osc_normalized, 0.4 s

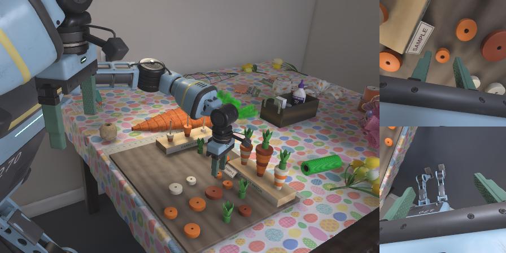R 378 -210 454, 0 0 -100, 0 -100 0, 110. L 624 300 47, 0 -1 -100, -48 -88 1, 41. Base. Camera 610 -663 704, -9 88 -46, 99 12 5

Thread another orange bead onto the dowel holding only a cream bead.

[0.000, 0.000, 0.000, 0.000, 0.000, 0.000, -1.00, 0.002, 0.003, -0.089, 0.000, 0.000, 0.000, 0.25, 0.000, 0.000, 0.000]
